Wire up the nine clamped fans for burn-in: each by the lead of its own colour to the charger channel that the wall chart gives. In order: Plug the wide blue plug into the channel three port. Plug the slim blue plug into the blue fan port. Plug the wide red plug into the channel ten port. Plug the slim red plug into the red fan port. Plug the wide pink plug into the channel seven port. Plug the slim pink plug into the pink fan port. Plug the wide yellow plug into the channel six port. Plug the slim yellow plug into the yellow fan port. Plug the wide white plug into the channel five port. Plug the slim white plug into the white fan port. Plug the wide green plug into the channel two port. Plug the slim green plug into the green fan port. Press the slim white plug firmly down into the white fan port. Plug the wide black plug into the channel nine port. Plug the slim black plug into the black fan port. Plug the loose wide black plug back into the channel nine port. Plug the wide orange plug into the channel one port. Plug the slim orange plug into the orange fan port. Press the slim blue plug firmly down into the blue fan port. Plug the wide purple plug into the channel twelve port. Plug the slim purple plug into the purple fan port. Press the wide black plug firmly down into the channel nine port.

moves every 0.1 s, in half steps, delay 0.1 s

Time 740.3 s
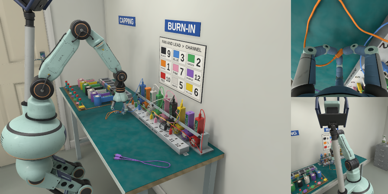C521 R458659591499600497598501519015t500485632i516509631m488507632e410527574

hold
hold
hold
R500478500499496499500t500503499i498498499m503496498
R500454500497492497500t500503498
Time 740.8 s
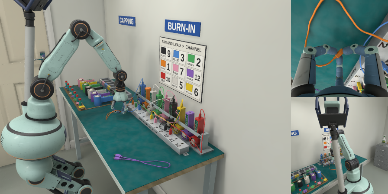C521 R458658591499600497598502519015t500485632i516509631m488507632e409527574

R499428501496486496500
R499408501495480494500
R498388504491472490500t500504498i497498498
R497378508488466487500i496497498m504495497
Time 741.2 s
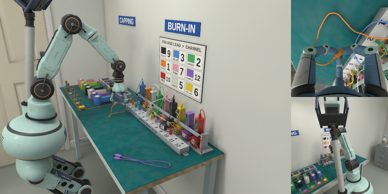C521 R458644591503600494596499529015t500485632i516509631m488506632e399520571

R501378521486462488500t500505497i496497497m505495496
R514392533482460489500
R549420550479458489500i496497497
R582460563481462491500
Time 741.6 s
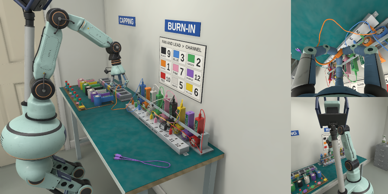C521 R459618595516598486584494555014t500485632i515508631m488506632e384512566

R605484572481462491500
R609500571481464491500
R609510568483470491500
R603518565486476494500
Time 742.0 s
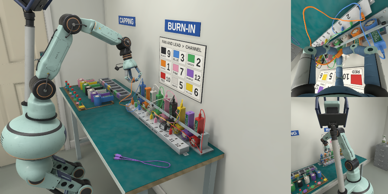C521 R479612609527594478565499576014t500485632i515508631m488506632e396520577

R587532553490484495500
R568546541
R544550525
R525544512
